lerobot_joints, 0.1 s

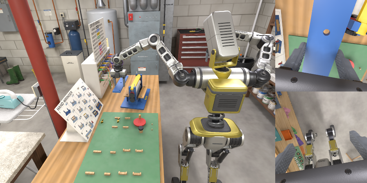R joints 123 27 -94 96 -60 98 -110, 395 -80 361, 0 0 -100, 0 -100 0, 110. L joints 136 28 106 84 40 63 -98, 229 645 228, 0 0 -100, -9 -100 0, 58. Torso joints 420. Base. Camera -899 391 833, 86 9 -50, 8 -100 -4
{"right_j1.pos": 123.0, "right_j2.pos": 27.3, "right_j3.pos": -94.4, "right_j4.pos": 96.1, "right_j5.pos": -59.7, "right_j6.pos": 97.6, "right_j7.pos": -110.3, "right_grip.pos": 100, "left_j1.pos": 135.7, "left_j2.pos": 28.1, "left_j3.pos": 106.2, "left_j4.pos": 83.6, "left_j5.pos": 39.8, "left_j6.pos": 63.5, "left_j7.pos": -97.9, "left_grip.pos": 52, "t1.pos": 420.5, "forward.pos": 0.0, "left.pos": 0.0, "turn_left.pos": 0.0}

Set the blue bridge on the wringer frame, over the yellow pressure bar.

{"right_j1.pos": 123.0, "right_j2.pos": 27.4, "right_j3.pos": -94.4, "right_j4.pos": 96.3, "right_j5.pos": -59.7, "right_j6.pos": 97.5, "right_j7.pos": -110.2, "right_grip.pos": 100, "left_j1.pos": 134.4, "left_j2.pos": 21.7, "left_j3.pos": 108.8, "left_j4.pos": 83.7, "left_j5.pos": 40.5, "left_j6.pos": 66.4, "left_j7.pos": -93.2, "left_grip.pos": 41, "t1.pos": 420.7, "forward.pos": 0.0, "left.pos": 0.0, "turn_left.pos": 0.0}
